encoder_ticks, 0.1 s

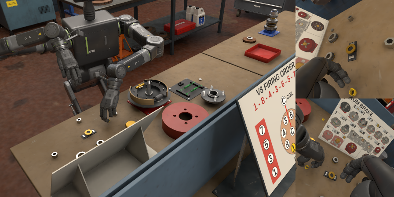R joints 131 69 -95 128 84 -85 60, 422 -263 1041, 0 0 -100, 100 -2 0, 43, tips 15 17 125, 23 76 125, 7 76 125, -10 41 66, -21 39 60. L joints 92 1 -90 77 69 -54 27, 521 -171 851, 0 0 -100, -60 80 0, 27, tips 15 -26 124, 24 -68 125, 6 -67 125, -10 -40 66, -21 -39 60. Torso joints 210. Base. Camera 1436 -537 1639, -68 44 -58, 56 83 -3
3544,2830,964,3503,3001,1077,2735,43,15,17,125,23,76,125,7,76,125,-10,41,66,-21,39,60,3097,2063,1022,2919,2833,1428,2360,27,15,-26,124,24,-68,125,6,-67,125,-10,-40,66,-21,-39,60,210,0,0,2048

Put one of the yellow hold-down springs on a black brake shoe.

3544,2830,964,3503,3001,1077,2735,43,15,17,125,23,76,125,7,76,125,-10,41,65,-21,39,60,3089,2065,1018,2920,2825,1434,2363,27,15,-25,124,24,-68,125,6,-67,125,-10,-41,66,-21,-39,60,210,0,0,2048
